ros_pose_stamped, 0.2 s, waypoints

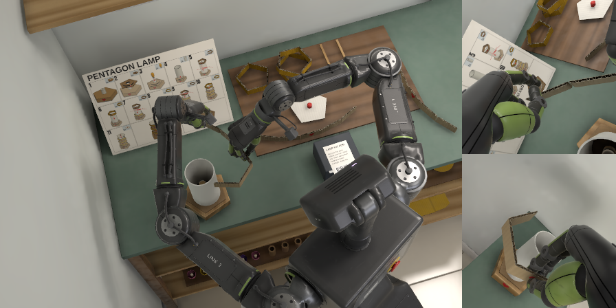R 430 -47 254, 4 10 -99, 31 94 11, 0, tips 15 38 124, 24 51 126, 6 53 125, -10 43 56, -22 42 51. L 579 -5 264, -10 18 -98, -43 88 21, 0, tips 32 -78 94, 29 -110 121, 6 -40 64, -10 -37 58, -22 -37 55. Base. Camera -182 429 1740, 38 -27 -88, -71 -70 -9
right_pose: {position: {x: 0.4304, y: -0.0466, z: 0.2537}, orientation: {x: 0.159, y: 0.986, z: 0.052, w: 0.010}}
right_gripper: {position: 0.0000}
right_thumb: {thumb_x: 0.0149, thumb_y: 0.0378, thumb_z: 0.1239}
right_index: {index_x: 0.0239, index_y: 0.0509, index_z: 0.1256}
right_middle: {middle_x: 0.0060, middle_y: 0.0531, middle_z: 0.1252}
right_ring: {ring_x: -0.0100, ring_y: 0.0431, ring_z: 0.0556}
right_little: {little_x: -0.0218, little_y: 0.0415, little_z: 0.0508}
left_pose: {position: {x: 0.5794, y: -0.0052, z: 0.2645}, orientation: {x: 0.224, y: -0.969, z: -0.102, w: 0.028}}
left_gripper: {position: 0.0000}
left_thumb: {thumb_x: 0.0325, thumb_y: -0.0782, thumb_z: 0.0942}
left_index: {index_x: 0.0290, index_y: -0.1100, index_z: 0.1213}
left_middle: {middle_x: 0.0057, middle_y: -0.0405, middle_z: 0.0637}
left_ring: {ring_x: -0.0098, ring_y: -0.0373, ring_z: 0.0584}
left_little: {little_x: -0.0221, little_y: -0.0375, little_z: 0.0546}
base: {forward: 0.0000, left: 0.0000, turn_left: 0.000}

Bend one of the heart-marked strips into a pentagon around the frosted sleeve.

right_pose: {position: {x: 0.4304, y: -0.0469, z: 0.2537}, orientation: {x: 0.159, y: 0.986, z: 0.051, w: 0.011}}
right_thumb: {thumb_x: 0.0174, thumb_y: 0.0539, thumb_z: 0.1179}
right_index: {index_x: 0.0210, index_y: 0.0404, index_z: 0.1210}
right_middle: {middle_x: 0.0053, middle_y: 0.0468, middle_z: 0.1221}
right_ring: {ring_x: -0.0102, ring_y: 0.0434, ring_z: 0.0554}
right_little: {little_x: -0.0214, little_y: 0.0415, little_z: 0.0508}
left_pose: {position: {x: 0.5806, y: 0.0185, z: 0.2634}, orientation: {x: 0.214, y: -0.972, z: -0.099, w: 0.023}}
left_thumb: {thumb_x: 0.0331, thumb_y: -0.0783, thumb_z: 0.0944}
left_index: {index_x: 0.0286, index_y: -0.1105, index_z: 0.1212}
left_middle: {middle_x: 0.0056, middle_y: -0.0398, middle_z: 0.0639}
left_ring: {ring_x: -0.0099, ring_y: -0.0374, ring_z: 0.0583}
left_little: {little_x: -0.0222, little_y: -0.0375, little_z: 0.0551}
base: {forward: 0.0000, left: 0.0001, turn_left: 0.000}
